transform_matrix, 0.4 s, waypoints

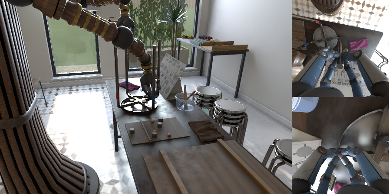R 736 195 65, 22 8 -97, -88 45 -16, 15, tips 0 -17 178, 17 0 177, 0 18 178, -18 0 178. L 571 314 423, 0 0 -100, -82 57 0, 14, tips 0 16 179, 17 0 179, 0 -17 180, -17 0 179. Base. Camera 301 -1199 685, 24 88 -40, 96 -26 1
right matrix: -0.423 -0.879 0.221 0.736 -0.890 0.449 0.080 0.195 -0.170 -0.162 -0.972 0.065; gripper: 0.015; thumb: 0.000 -0.017 0.178; index: 0.017 0.000 0.177; middle: 0.000 0.018 0.178; ring: -0.018 0.000 0.178
left matrix: -0.573 -0.819 -0.004 0.571 -0.819 0.573 0.002 0.314 0.001 0.004 -1.000 0.423; gripper: 0.014; thumb: 0.000 0.016 0.179; index: 0.017 0.000 0.179; middle: 0.000 -0.017 0.180; ring: -0.017 0.000 0.179
base: 0.000 0.000 0.000

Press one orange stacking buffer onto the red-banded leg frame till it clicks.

right matrix: -0.423 -0.878 0.224 0.736 -0.890 0.449 0.080 0.195 -0.170 -0.165 -0.971 0.066; gripper: 0.017; thumb: 0.000 -0.018 0.178; index: 0.018 0.000 0.177; middle: 0.000 0.019 0.177; ring: -0.019 0.000 0.178
left matrix: -0.573 -0.820 -0.004 0.571 -0.820 0.573 0.002 0.314 0.001 0.004 -1.000 0.423; gripper: 0.000; thumb: -0.002 0.004 0.172; index: 0.004 0.000 0.172; middle: -0.001 0.001 0.170; ring: 0.000 0.001 0.170
